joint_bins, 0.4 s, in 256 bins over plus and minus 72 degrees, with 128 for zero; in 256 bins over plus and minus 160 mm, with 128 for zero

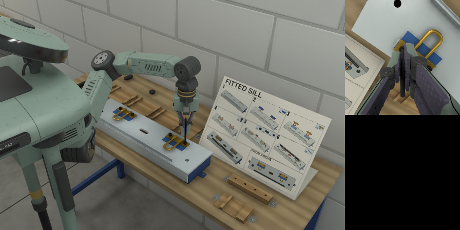R joints -43 105 68 115 64 101 56, 596 -133 140, -3 -3 -100, -71 70 0, 5. Torso joints 618. Base. Camera -156 -898 976, 54 60 -59, 75 -67 1

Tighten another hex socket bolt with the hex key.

128 130 129 127 127 129 214 0 127 128 128 128
